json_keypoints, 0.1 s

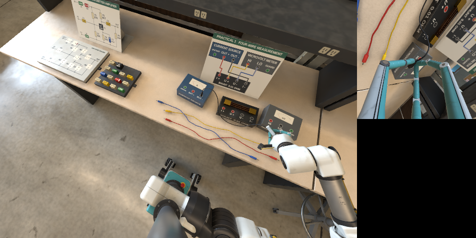R 573 -305 141, 66 -1 -75, 75 13 65, 5, tips 0 -12 199, 2 5 196, -8 4 198. Base. Camera 159 18 848, 32 18 -93, 48 -88 -1
{"arm": {"points": [493.9, -303.9, 231.1, 563.8, -306.2, 132.8, 582.1, -303.0, 148.8], "thumb": [0.0, -12.3, 198.7], "index": [1.6, 4.5, 196.1], "middle": [-8.0, 3.8, 197.9]}, "base": [0.0, 0.0, 0.000]}

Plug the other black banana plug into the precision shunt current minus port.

{"arm": {"points": [490.8, -286.6, 223.3, 575.3, -267.0, 138.9, 595.1, -272.9, 163.5], "thumb": [0.0, 8.8, 190.8], "index": [-6.3, -11.8, 189.1], "middle": [6.0, -13.1, 189.9]}, "base": [-0.1, 0.0, 0.000]}
